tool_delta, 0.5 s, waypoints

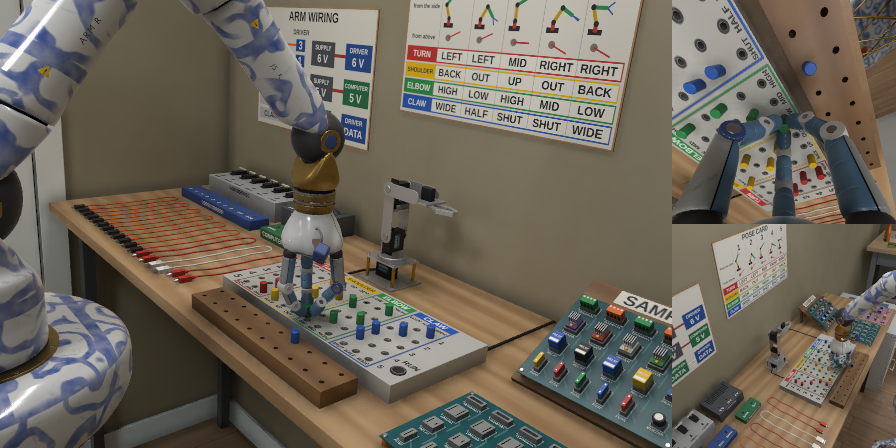R -15 391 850, 0 100 0, -94 0 35, 7, tips 0 -11 146, 11 6 146, -10 5 146. Base. Camera 415, 2 29 96, 100 -7 0

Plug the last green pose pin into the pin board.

R500500508500500501493t500499500i500500501m500500501 B500500501
